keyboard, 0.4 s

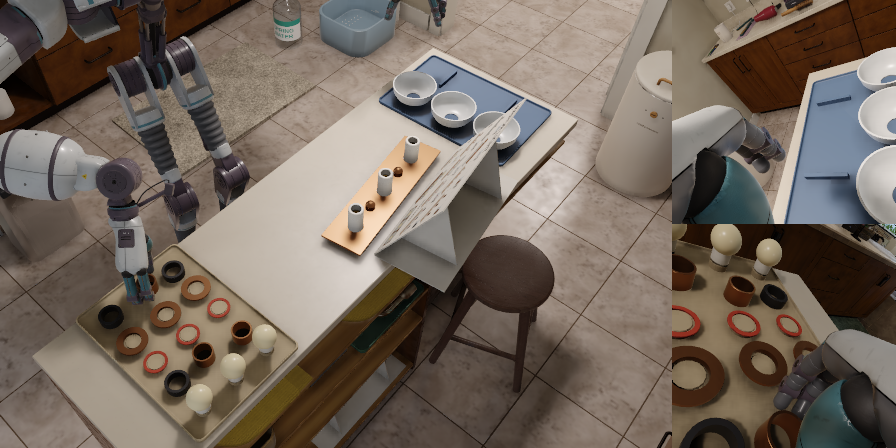R -434 1232 832, 0 100 1, 5 1 -100, 54, tips 21 21 153, 34 95 155, 9 95 154. L 223 1073 1639, 0 100 -1, -99 0 14, 119, tips 22 14 152, 34 -130 153, 9 -130 155. Camera 1267, 0 78 63, 100 0 0

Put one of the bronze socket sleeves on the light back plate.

R> x21 thumb 0 9 0 index 0 -12 0 middle 0 -9 0
